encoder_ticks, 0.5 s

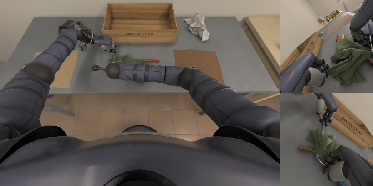R joints 55 -1 -87 84 18 -92 93, 493 108 16, 1 0 -100, 99 -16 1, 0, tips 17 45 121, 19 60 126, 4 57 124, -12 55 120, -28 55 109. L joints 58 29 -56 45 111 -65 -81, 655 183 43, 7 -25 -97, -24 93 -26, 0, tips 15 -54 118, 23 -57 125, 4 -48 122, -12 -50 122, -28 -52 110. Torso joints 709. Base. Head 0 66. Camera 110 0 597, 41 0 -91, 0 -100 0
2679,2034,1054,3008,2252,1002,3111,0,17,45,121,19,60,126,4,57,124,-12,55,120,-28,55,109,2707,2376,1405,2558,3313,1306,1121,0,15,-54,118,23,-57,125,4,-48,122,-12,-50,122,-28,-52,110,709,0,0,2048,2049,2798

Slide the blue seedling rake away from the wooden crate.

2678,2036,1053,3013,2252,1001,3109,0,18,66,110,19,40,118,4,50,121,-12,53,120,-28,54,109,2708,2375,1405,2557,3313,1306,1121,0,20,-76,103,20,-34,115,5,-45,120,-12,-50,122,-28,-51,110,709,0,0,2048,2048,2798
